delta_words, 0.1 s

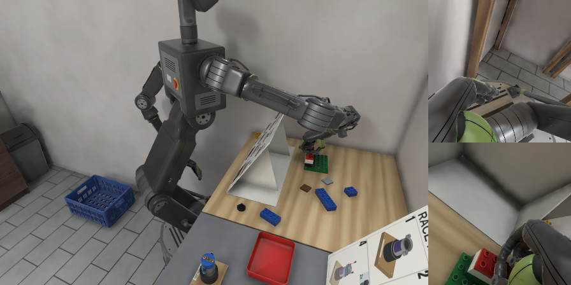R 381 634 899, -5 100 1, -93 -5 35, 0, tips 18 41 104, 19 53 105, 6 43 70, -10 40 62, -21 40 56. L -176 908 1104, 2 63 -78, -96 -21 -19, 96, tips 15 12 123, 21 -106 124, 4 -106 125, -12 -107 122, -28 -104 102. Base. Camera 1464, -2 53 85, 100 4 0

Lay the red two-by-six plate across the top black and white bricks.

R right 11 up 6 away 24 tipaway 0t500496503i499505503m500499503r500500502l500500504 L near 1 tipaway 0t500500500i500500500m500500500r500500500l500500500 B500500500
